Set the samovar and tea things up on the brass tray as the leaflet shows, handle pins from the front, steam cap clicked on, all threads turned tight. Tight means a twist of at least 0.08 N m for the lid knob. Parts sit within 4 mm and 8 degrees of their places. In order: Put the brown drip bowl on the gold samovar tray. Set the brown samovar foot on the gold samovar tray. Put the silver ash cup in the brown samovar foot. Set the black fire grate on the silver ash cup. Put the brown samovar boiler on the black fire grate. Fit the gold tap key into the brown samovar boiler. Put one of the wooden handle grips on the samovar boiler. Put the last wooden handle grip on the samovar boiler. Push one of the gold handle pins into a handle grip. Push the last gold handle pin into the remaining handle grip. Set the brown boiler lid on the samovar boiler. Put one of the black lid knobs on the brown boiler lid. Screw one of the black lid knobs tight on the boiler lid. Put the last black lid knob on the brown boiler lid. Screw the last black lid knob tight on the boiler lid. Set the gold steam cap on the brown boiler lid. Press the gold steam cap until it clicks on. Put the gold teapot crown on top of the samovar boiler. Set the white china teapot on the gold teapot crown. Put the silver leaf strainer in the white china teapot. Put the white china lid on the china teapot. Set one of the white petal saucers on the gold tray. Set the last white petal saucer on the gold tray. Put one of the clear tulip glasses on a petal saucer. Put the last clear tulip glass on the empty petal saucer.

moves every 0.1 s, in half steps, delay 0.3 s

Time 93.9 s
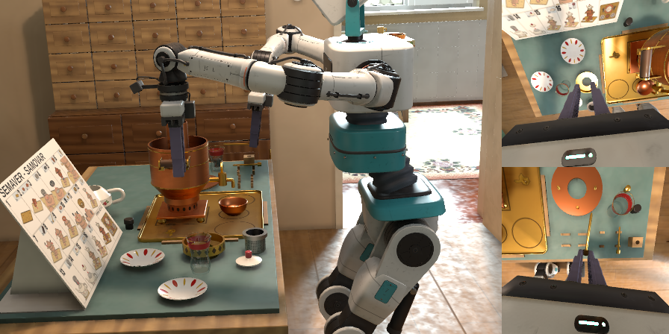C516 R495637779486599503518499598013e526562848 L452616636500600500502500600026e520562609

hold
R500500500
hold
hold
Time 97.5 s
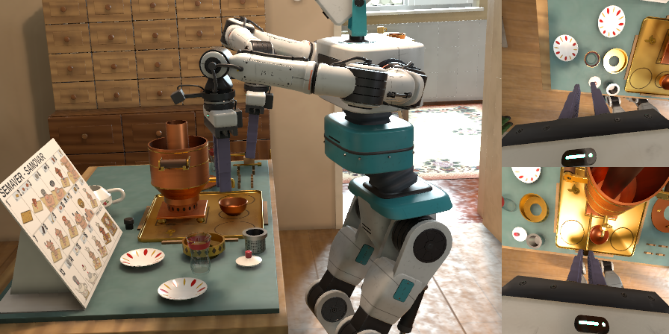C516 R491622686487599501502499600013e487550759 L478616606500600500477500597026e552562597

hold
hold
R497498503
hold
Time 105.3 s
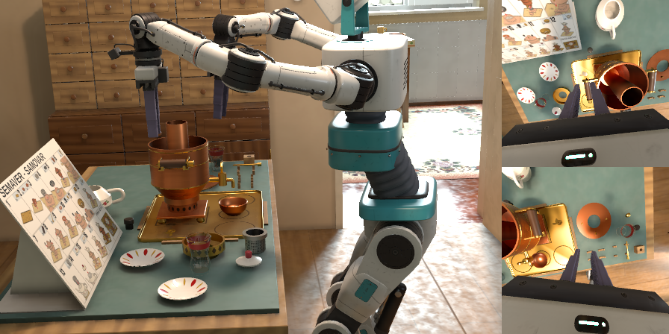C516 R471611761488599504531500595028e522549818 L434601675500600500503500600026e491557632

R541564570500484500500
R541564570501484499500
R541564570501484499500e553532560
R540564569500484500500e559532557
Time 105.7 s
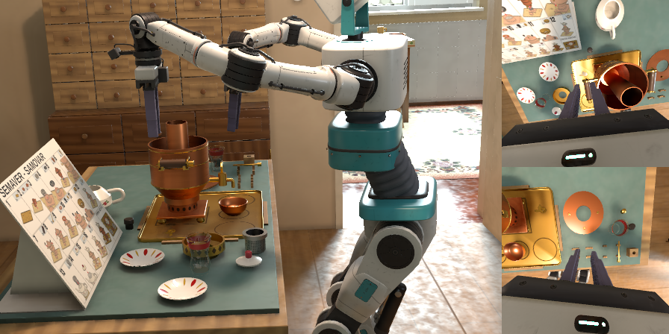C516 R480625776486599502520500598028e530556835 L434601675500600500503500600026e491557632

R540564569500486500500e565530555
R541564570500490500500
R541562570500492500500
R542560567500494500500
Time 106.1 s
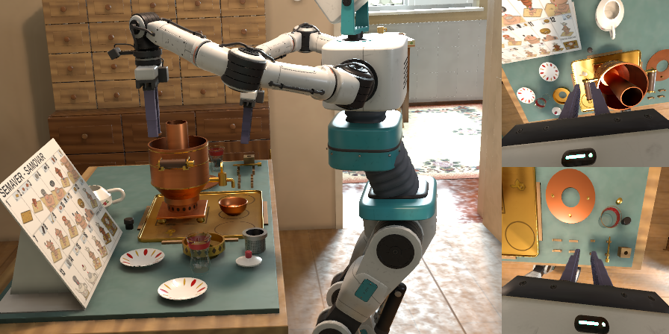C516 R489639792486599501508500600028e543564849 L434601675500600500503500600026e491557632

R538552560501494499500
R528542550
R514524528
R505508509
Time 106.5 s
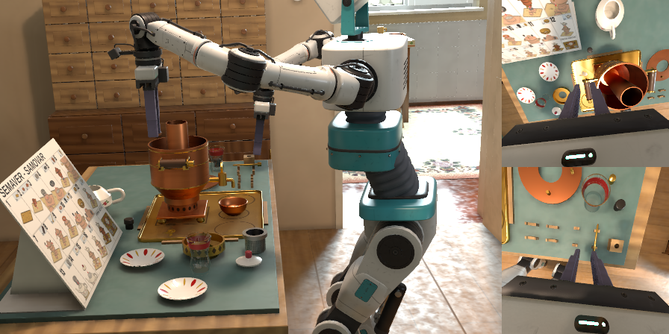C516 R498653807486599500502501600028e558571859 L434601675500600500503500600026e491557632

hold
hold
hold
hold
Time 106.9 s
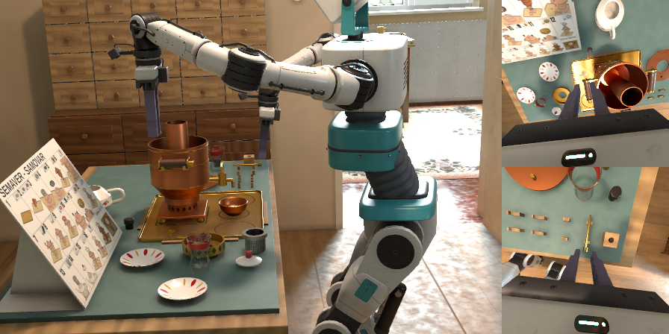C516 R501657812486599500501500600028e564574861 L434601674500600500503500600026e491557632

R499516499
R497530500
R497536500
R500530500
R500518500
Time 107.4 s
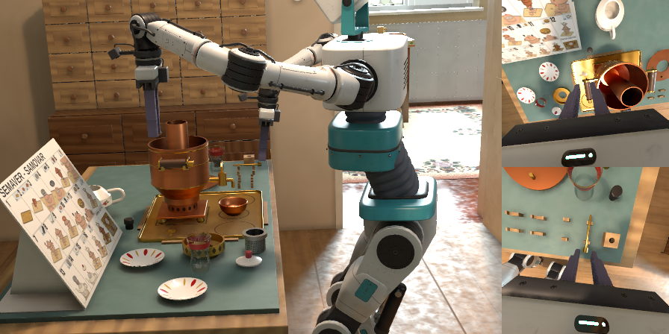C516 R501659811487599500501500600028e564574861 L434601674500600500503500600026e491557632

hold
hold
R500498500500500503479
hold
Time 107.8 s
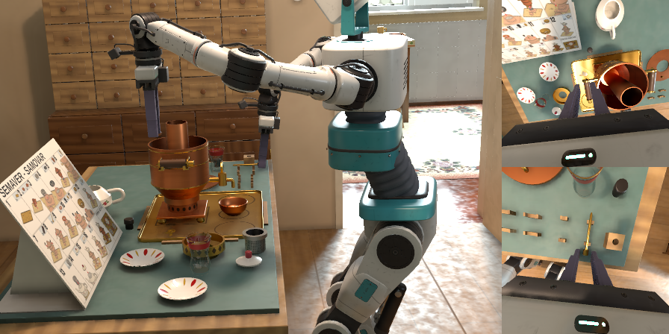C516 R501664811487599500501500600028e563576861 L434601675500600500503500600026e491557632

R500500500500500500500
hold
hold
hold
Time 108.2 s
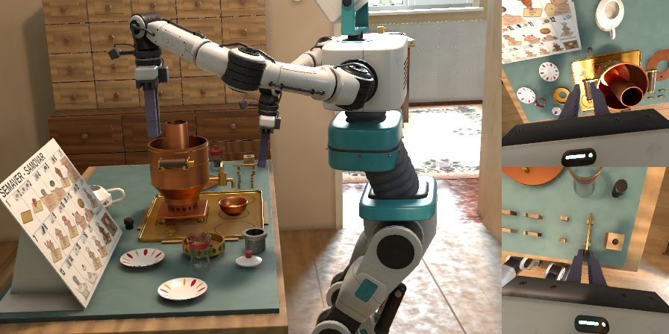C516 R501664811485599500501500600013e563577861 L434601675500600500503500600026e491557632

hold
hold
R499502499
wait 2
R501480489
R502456472e486478494
R499446442e461472484
R492450416
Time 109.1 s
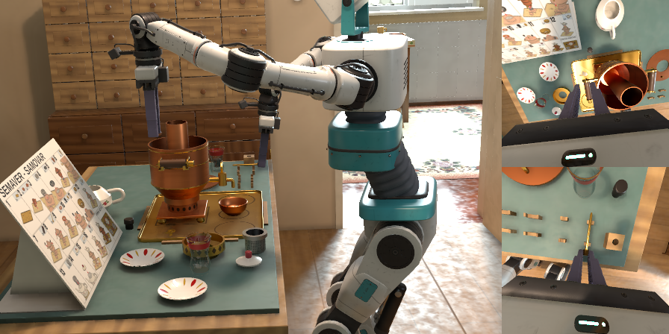C516 R501664811486599500501500600013e563577861 L434601675500600500503500600026e491557632

R485454406
R480454405
R477454405
R476456404e424470436
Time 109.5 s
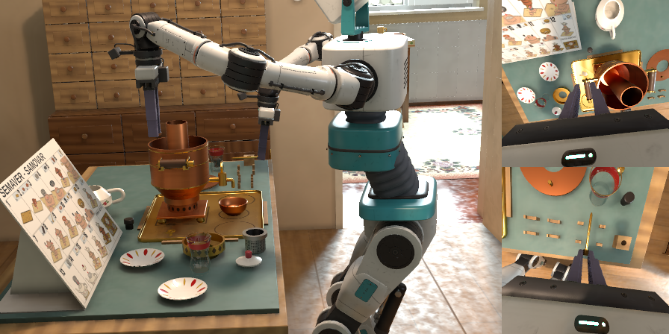C516 R500654800486599501501500600013e555572857 L434601675500600500503500600026e491557632

R474458402
R474458405
R474458405
R474460405
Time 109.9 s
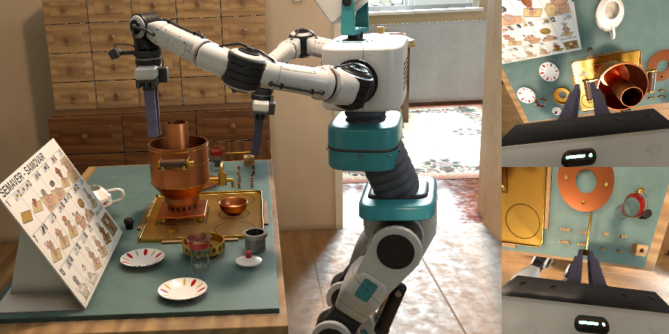C516 R495644779486599501501499600013e538566845 L434601675500600500503500600026e491557632

R473460404
R471458405
R471458405
R471460408
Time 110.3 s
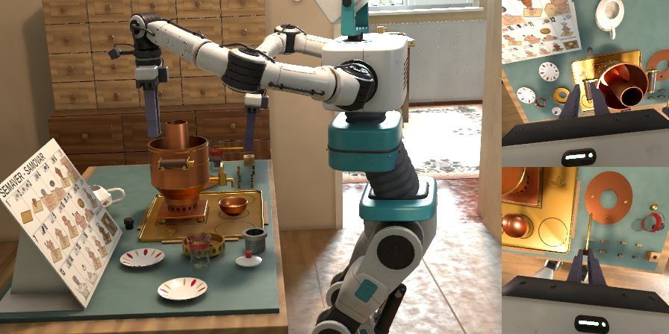C516 R490635758486599501501499600013e524561828 L434601675500600500503500600026e491557632

R473464419
R478472436
R488484463
hold
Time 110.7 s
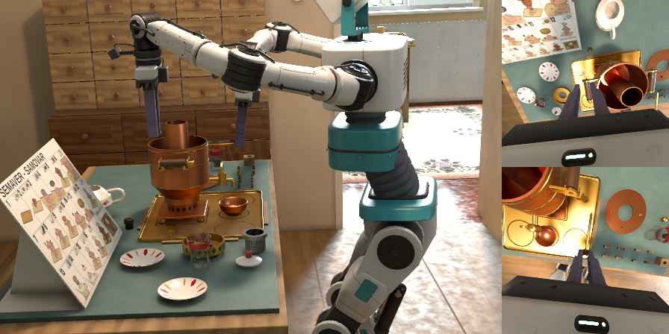C516 R484626737487599501501499600013e516557808 L434601675500600500503500600026e491557632

hold
hold
hold
hold
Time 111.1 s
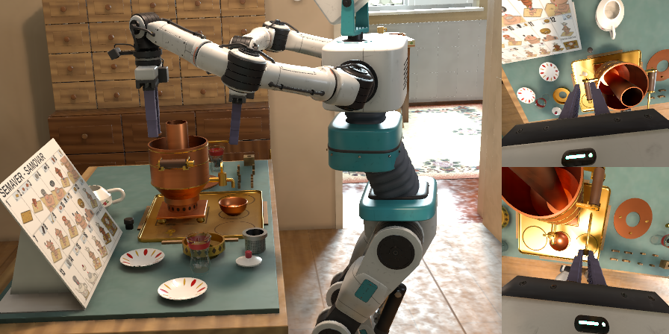C516 R481622728486599500501500600013e515556799 L434601674500600500503500600026e491557632

R493500501500502500500
R486500499
R483500499500502500500
R486500499
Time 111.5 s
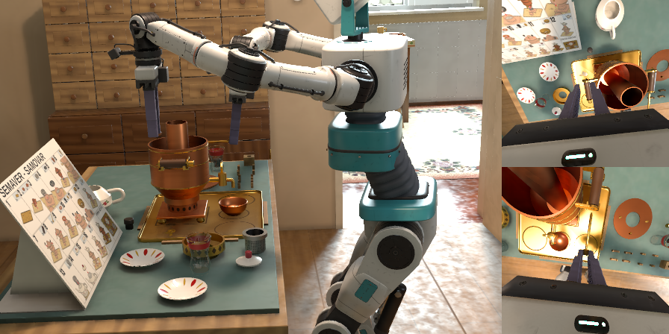C516 R481622729486599500501500600013e515556800 L434601675500600500503500600026e491557632

R487500501
R487500501
R490500501
hold
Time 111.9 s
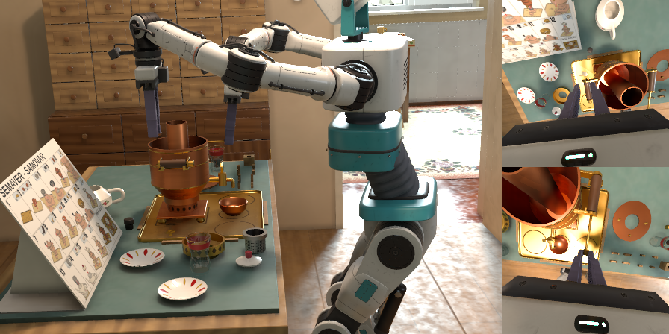C516 R477622728486599500502500600013e514556798 L434601674500600500503500600026e491557632

hold
hold
R483498499
R467498500
R460500501
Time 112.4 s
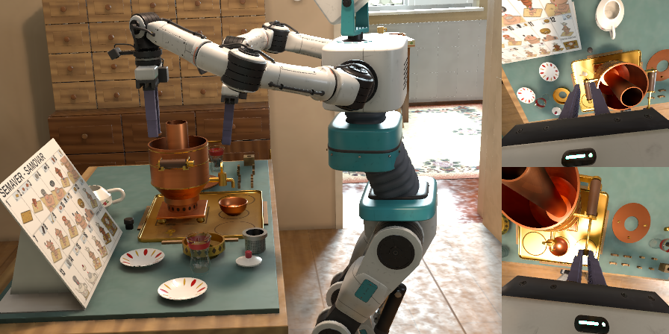C516 R476622729486599500502500600013e514557798 L434601674500600500503500600026e491557632

R460500501
R460500501
R460500501500500503500
R463500501
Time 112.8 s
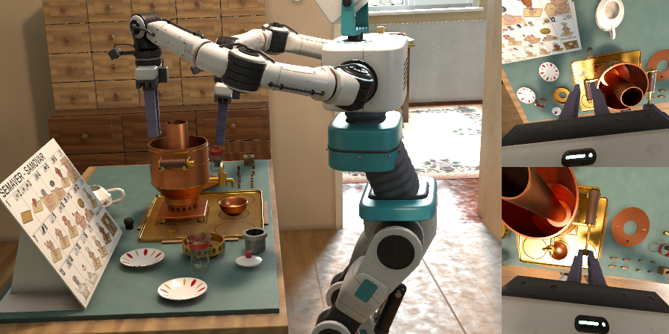C516 R470622729486599500502500600013e514558795 L433601674500600500503500600026e491557632

R466498501
R473498500
R483500499
R492500500
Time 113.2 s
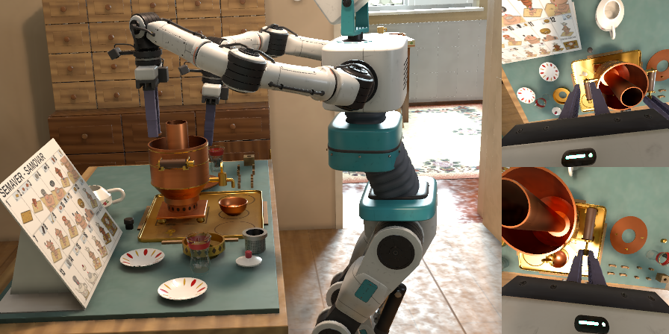C516 R462622729486599500502500600013e513559791 L434601674500600500503500600026e491557632

hold
R499500501
hold
R499500501500500500512
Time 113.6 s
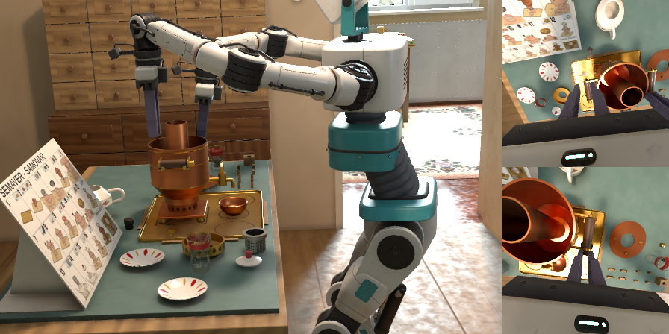C516 R458622729486599500502500600013e513560788 L434601675500600500503500600026e491557632

hold
hold
hold
R501500499
R504492499
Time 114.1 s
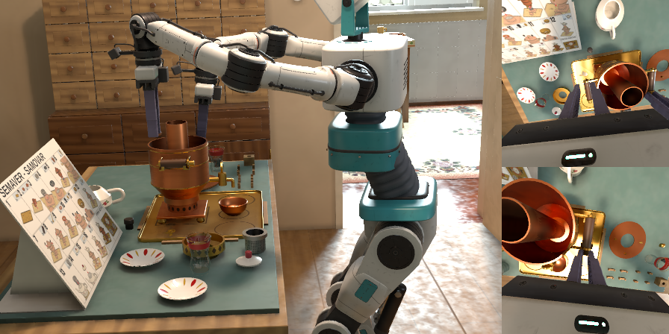C516 R458622729486599500502500600022e513560789 L434601675500600500503500600026e491557632

R510484499 L498498504
R511480501 L490494533
R511480501 L481488568500500503540
R511480506500500500500 L478488592500500506540
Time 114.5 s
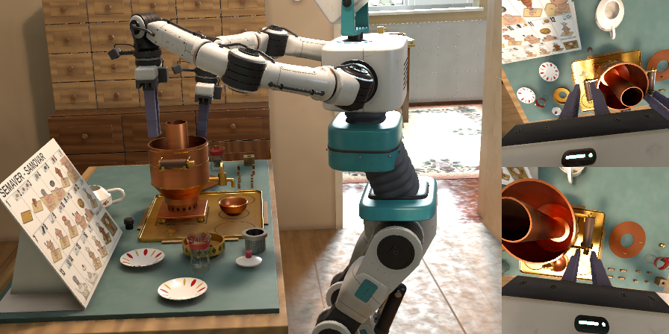C516 R458621729485599500502500600025e513559789 L433601675500600500503500600026e491557632

R513482512 L480490604500500506540e475482574
R514488522 L487494608500500506540e479484575
R515494532501500501500 L494496610501500507540e480486577
R515500538500500503500 L504504609501498507540e486494569
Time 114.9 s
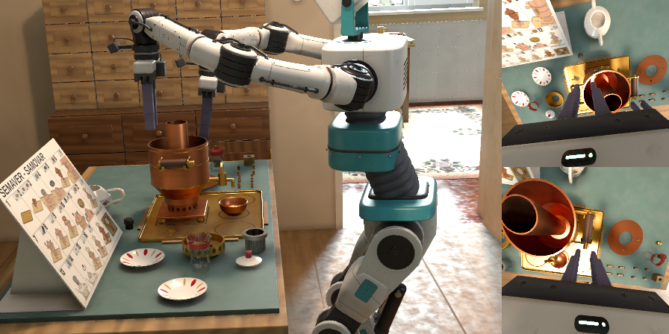C516 R461617730485599500502500600025e513557790 L430599690498600500503500600038e487555642

R516502542500500503500 L514508608501498507540e489494566
R516508550500500503500 L525516606501500504539
R516514560501500504500 L533520602501500504500
R523522576500500506500e525500582 L536524600500500506500
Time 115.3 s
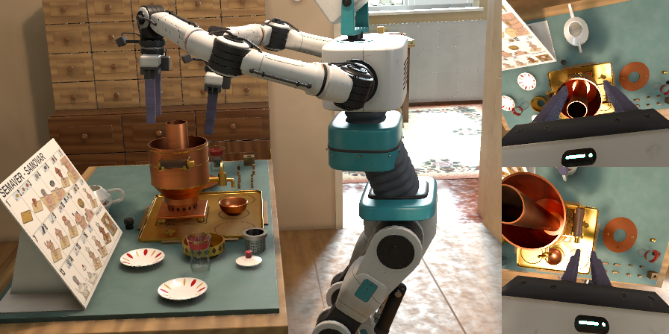C516 R464616736483599500502500600025e515555798 L429599714494600500502500600100e483552659

R528526591500500506500 L537526598501500507500
R529526598 L541530597
R530530599501500501500 L540534593501500504500e504508561
R530530599501500499500 L534552583501500504500e504514555
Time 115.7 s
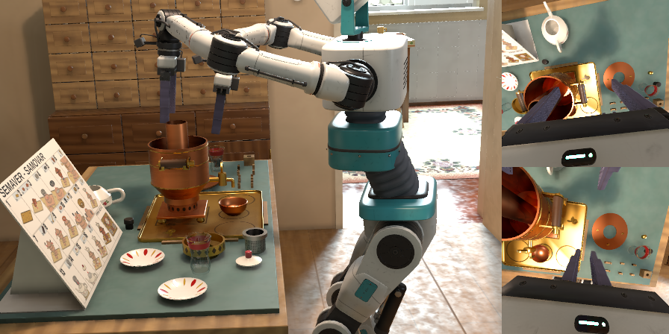C516 R468619751479598500502500600025e518555814 L436604736490599500502501600128e482553672

R531530598500500494500 L527570572501500504500e501528550
R531530598500500492500 L516586560e500540543
R533526600499500490500 L508594551501500501500e501544540
R537520601499500490500 L503598545500500503500
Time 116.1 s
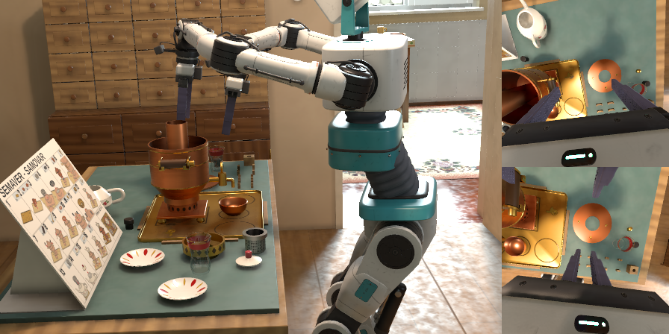C516 R475625773478598500502500600025e529559834 L444613755486599500502500600128e482555685

R538514600502500493500 L502600544501500504500
R535506587502500496500 L500600543
R527502567 L498598540
R516500539 L498588534500500503500
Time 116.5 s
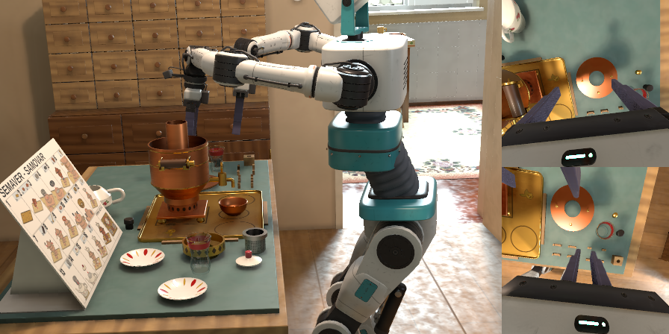C516 R482631795484599500502501600025e542563849 L446634766485599500502501600128e483565695

L498570528
L499538517
hold
L500500500501500501500
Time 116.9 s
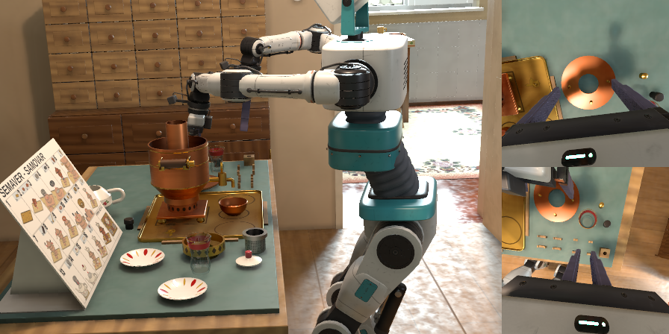C516 R487631807485599500502501600025e554566856 L446654775483599500502501600128e486577705

hold
hold
L499510499e500500503
L497522497500498500500e501506504
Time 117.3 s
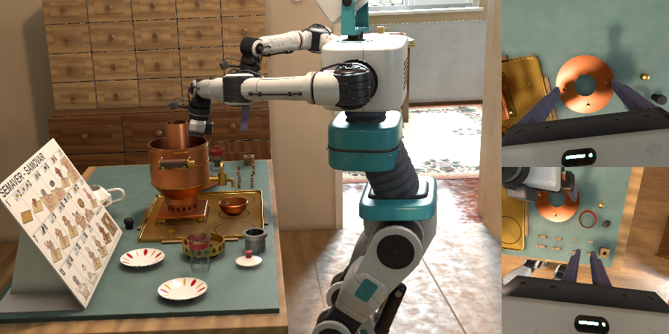C516 R487631807486599500502500600025e554566856 L446657776482598500502500600128e487580708

Re499492499 L497526500e503512503
L500524500e503512503
L500516500
hold
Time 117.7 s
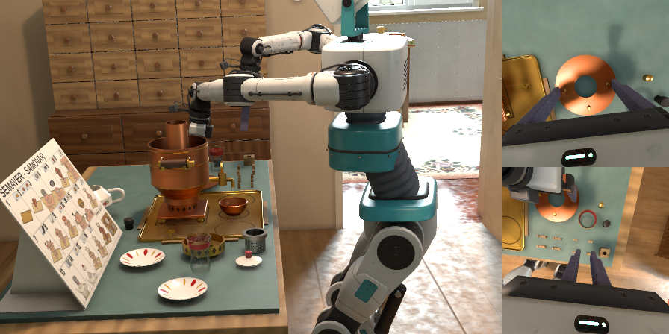C516 R487631807486599500502500600025e554566856 L446660776482598500501500600128e487581708

hold
L501498501500500500486
hold
L500500500
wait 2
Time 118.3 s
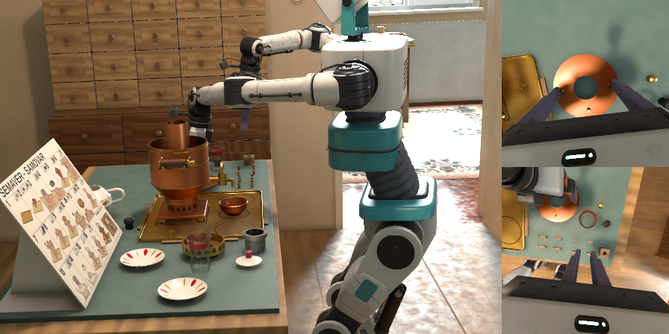C516 R487631807486599500502500600025e554565856 L446663776482598500501500600128e488583708

hold
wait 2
L499468496
L499436493
L495408488
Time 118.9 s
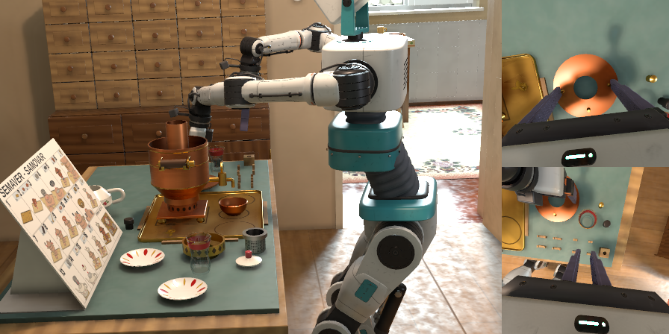C516 R487631807486599500502500600025e554565856 L446663776483598500501500600123e488583708

L495398483
L494394476e489440470
L493396471e493438468
L491398465e495444467
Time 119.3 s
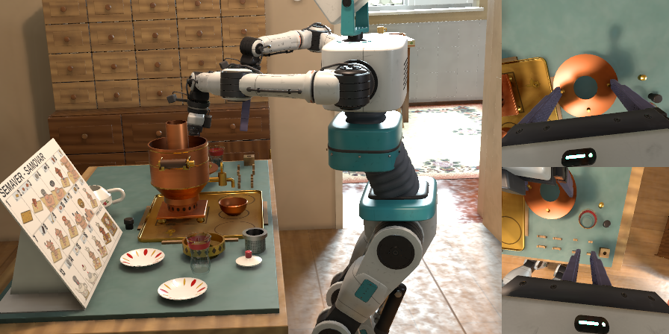C516 R487631807486599500502500600025e554565856 L445649774482598500501500600123e486577705

L488402460e496450466
R500500500 L486406451e497452457
L486412445e498456453
L485414438
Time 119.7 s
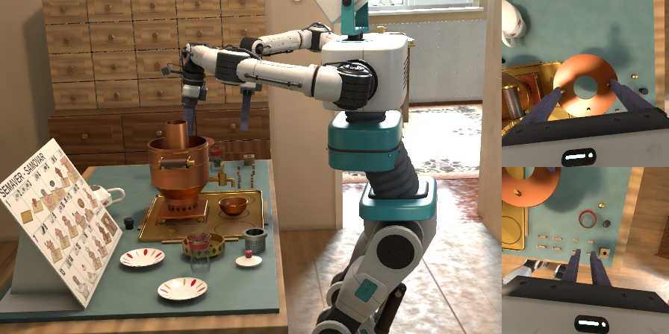C516 R487631807486599500502500600025e554565856 L443626767482598500501500600123e484564698

L488418433
L490424426
L495432419
L499442412e504472424
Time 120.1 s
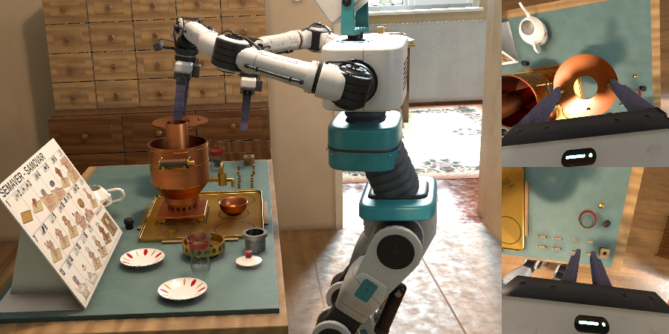C516 R487631807486599500502500600025e554565856 L440607754482598500501500600123e483554688

L502452407e507478418
L507466403e509490411
L511482399e511500410
L514496396e517508405
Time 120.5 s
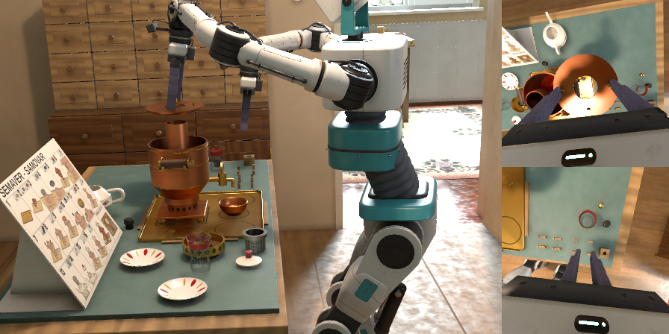C516 R487631807486599500502500600025e554565856 L439593736482598500501500600123e483548673

L517508399e521514406
L516514413
L514514431
L509510462
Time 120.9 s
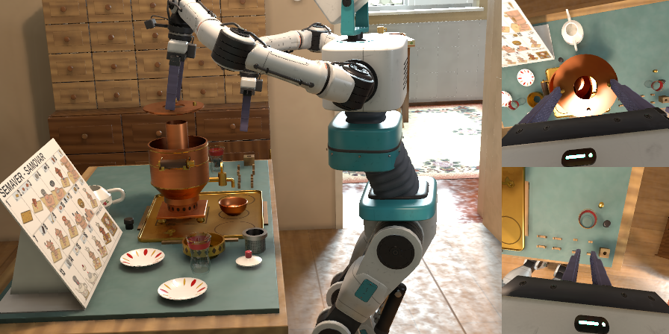C516 R487631807486599500502500600025e554565856 L442591714482598500501500600123e486548653

hold
hold
hold
L499514501
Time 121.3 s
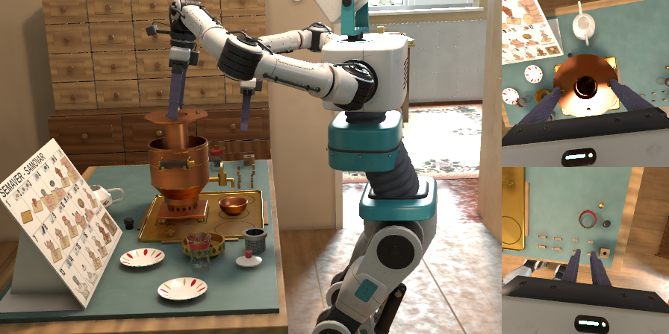C516 R487631807486599500502500600025e554565856 L444594702482598500501500600123e490551639

L499530501
L499544501
L500548500
L500550500
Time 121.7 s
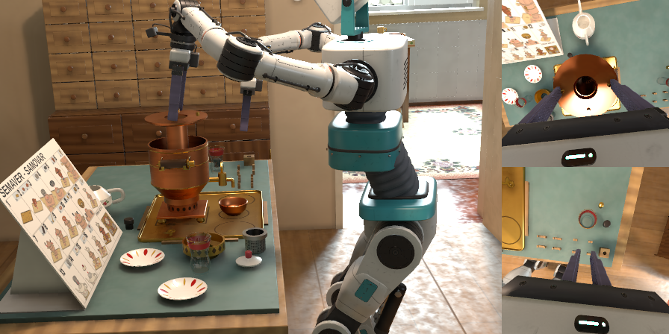C516 R487631807486599500502500600025e554565856 L444596702483598500501500600123e489552639

L500546500e500514492
L501538501
L501524501
L501512499
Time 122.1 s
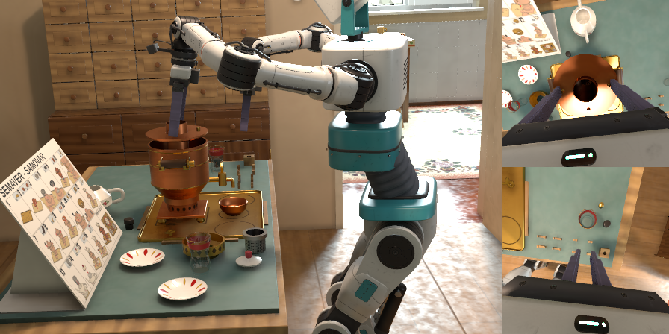C516 R487631807486599500502500600025e554565856 L444607702482598500501500600123e489556637

hold
hold
L500502500500500500510
hold
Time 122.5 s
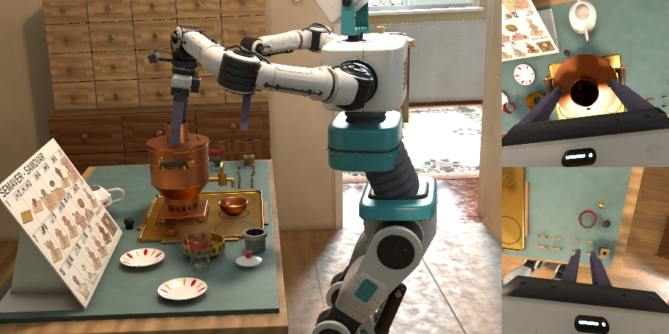C516 R487631807486599500502500600025e554565856 L444611702482598500501500600123e489558636

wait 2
L500496500
L501476501500498500500
L497458503500492500500
L478458496500480497500
